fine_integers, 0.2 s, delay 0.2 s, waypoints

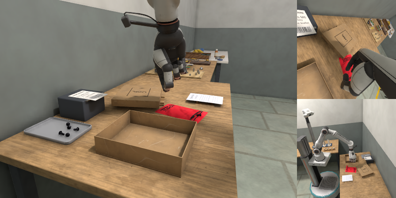R 590 27 103, -31 14 -94, 55 -78 -29, 3, tips 25 49 155, 25 85 157, 9 62 105, -14 57 94, -30 55 85. Base. Camera 303 551 283, 54 -78 -33, -82 -57 1
58969,2714,10299,-27417,-9066,3703,304,2450,4886,15460,2538,8471,15718,901,6169,10532,-1383,5734,9353,-3026,5550,8451,0,0,0

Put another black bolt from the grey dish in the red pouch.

62493,6400,11299,-24838,-12625,4253,268,2460,4919,15454,2549,8354,15680,893,6189,10564,-1398,5725,9292,-2993,5555,8462,-39,-22,0
